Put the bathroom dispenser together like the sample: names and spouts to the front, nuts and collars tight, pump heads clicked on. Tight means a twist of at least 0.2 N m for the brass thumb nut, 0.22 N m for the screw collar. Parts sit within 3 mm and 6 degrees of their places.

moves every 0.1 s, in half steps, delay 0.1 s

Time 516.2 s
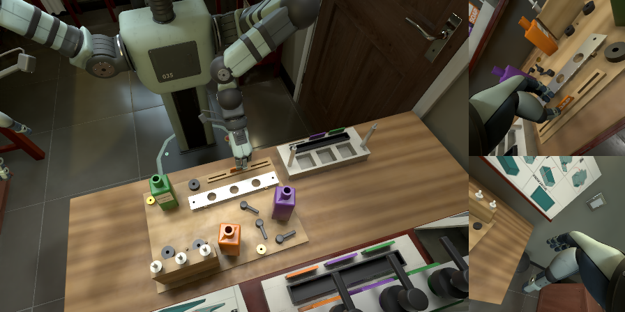C558 R397595316500600500498500400081t513490603i518589604m503590605r489590602e365562395 L501666352501600500470501595021t513478605i520444606m505444606r492466555e538580402

L500530500499500502500t500493500i500507500m500506500
L502530501i500507500
L501520503i500503499m500504499
Lt500494499i499504499m500503499
Lt500498500i500501500m500502500
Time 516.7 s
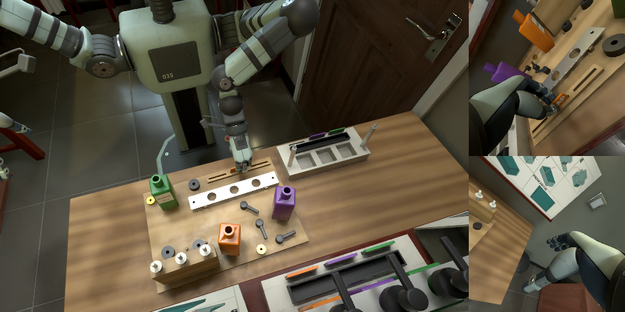C558 R397595316500600500498500400081t513490603i518589604m503590605r489590602e365562395 L501672351500600499470501595006t513470605i520452605m505451605r492466555e538583400

L501500503t500497499i500501500m500501500
Lt500493498i499504499m500503499r500500499
Lt501487495i499507497m499506497r500500497
Lt501487495i499507497m499506497
hold
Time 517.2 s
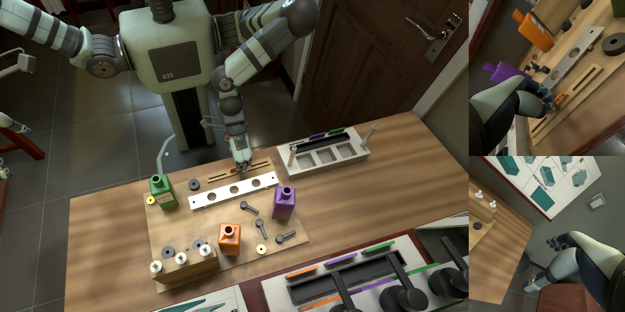C558 R397595316500600500498500400081t513490603i518589604m503590605r489590602e365562395 L501672351500600499470501595000t513466604i520454605m505453604r492466553e538583400

Lr500500498
Lr500500498
Li498507498r500500498
L499488502
L499470502t501489496r500500498e505490512
L511454510503500499500e519482528
L530446525507500499500
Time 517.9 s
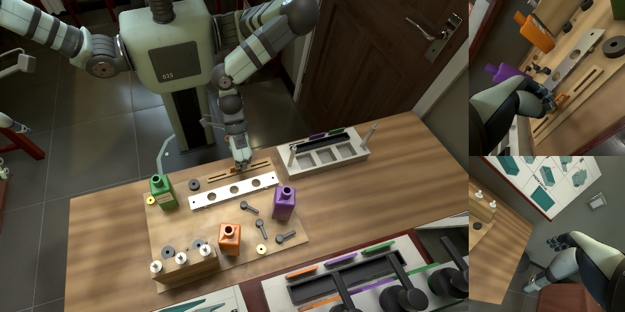C558 R397595316500600500498500400081t513490603i518589604m503590605r489590602e365562395 L501668351500600500470500595000t513466604i520454605m505453604r492466549e540581402

L554454544513502500500r500499499
L574476558519502498500
L587492567521502498500
L589496568523502498500r500499499
L591496560523502498500
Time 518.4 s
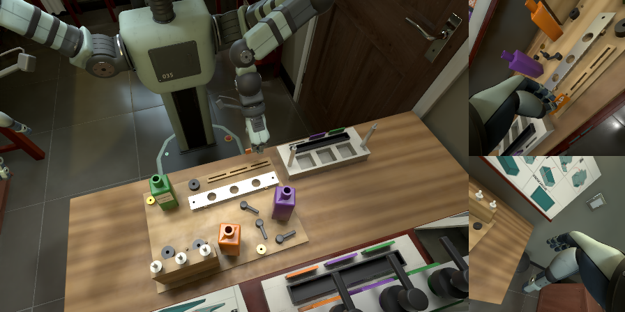C558 R397595316500600500498500400081t513490603i518589604m503590605r489590602e365562395 L515661363501599512471489595000t512466604i519454605m505453604r492465548e552579418

L597496543523502498500e545522570
L599496522521502499500e530518551
L596496502519502498500
L581500492514500498500e503500508
L558506492510500498500e496496498
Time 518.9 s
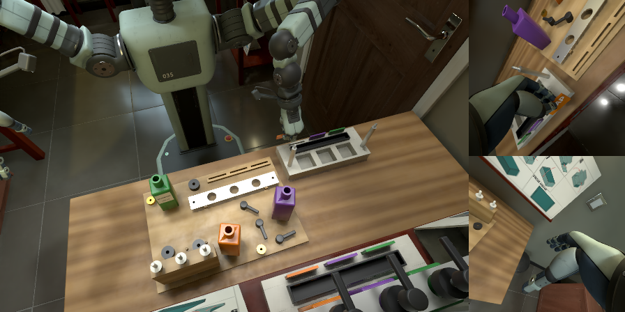C558 R397595317500600500498500400081t513490603i518589604m503590605r489590602e365562395 L543660372502595532473470591000t512466604i519454605m505453604r492464547e563585434

L534506495505500498500
L515506501
L504504502501500498500
hold
hold
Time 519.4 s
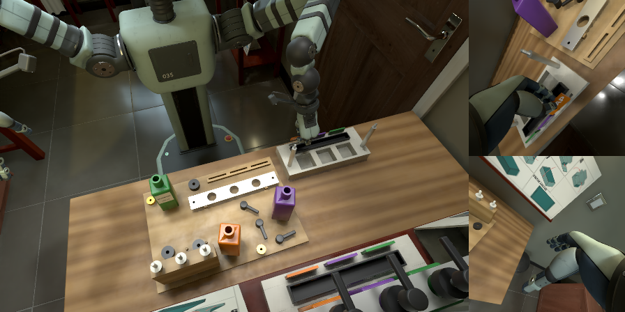C558 R397595316500600500498500400081t513490603i518589604m503590605r489590602e365562395 L549662371503593536472466590000t512466604i519454605m505453604r492464547e563585434

hold
hold
hold
L497500501
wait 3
L501504503493498501500
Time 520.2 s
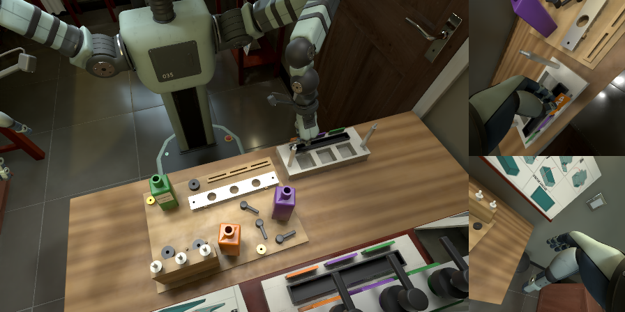C558 R397595316500600500498500400081t513490603i518589604m503590605r489590602e365562395 L549662371503593536472466590000t512466604i519454605m505453604r492464547e563584433

L501508503487496503500
L500508504489496503500
L499504502494498504500
hold
hold
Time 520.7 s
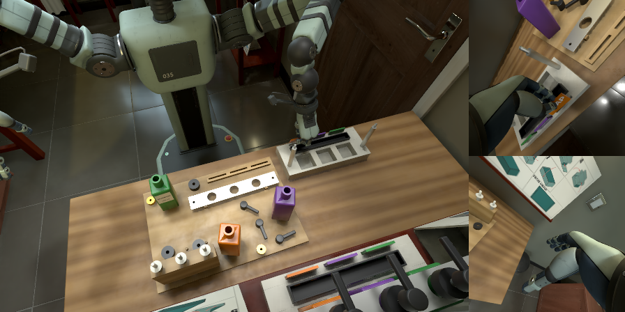C558 R397595317500600500498500400081t513490603i518589604m503590605r489590602e365562395 L549664371500596529471472591000t512466604i519454605m505453604r492464547e565587437

hold
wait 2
L499502502
L499506502501500498500
L499508502
L499508502
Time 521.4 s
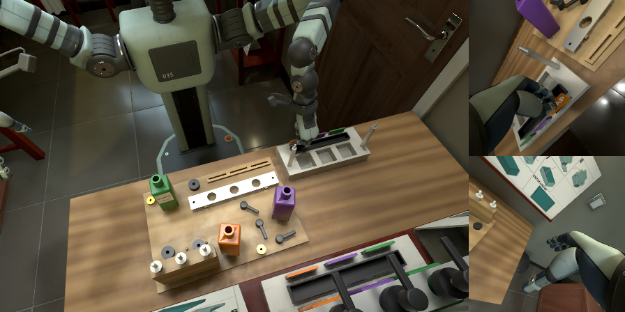C558 R397595316500600500498500400081t513490603i518589604m503590605r489590602e365562395 L549665371501595530471472591000t512466604i519454605m505453604r492464547e565587436

L500506500i499508497m500504499r500499499
L501504498496500498500
L498502504487502495500
L495500511474502493500i498507497m500506497
L493498514468502492500
